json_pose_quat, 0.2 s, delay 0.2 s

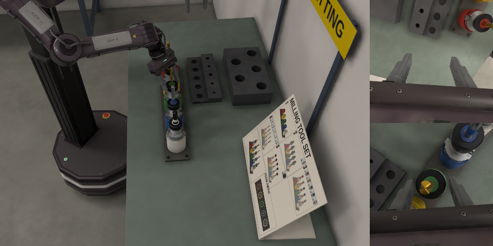R 509 50 160, 44 -11 -89, -24 -97 0, 58. L 454 360 316, 0 0 -100, -66 -75 0, 65. Base. Camera 1076 -816 1174, -32 55 -78, 87 49 -1
{"right": {"position": [0.509, 0.050, 0.160], "rotation": [0.029, 0.965, -0.117, 0.234], "gripper": 0.058}, "left": {"position": [0.454, 0.360, 0.316], "rotation": [0.001, -0.937, 0.350, -0.001], "gripper": 0.065}, "base": [0.000, 0.000, 0.000]}

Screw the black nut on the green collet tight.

{"right": {"position": [0.509, 0.049, 0.160], "rotation": [-0.006, 0.972, 0.028, 0.235]}, "left": {"position": [0.454, 0.361, 0.316]}}
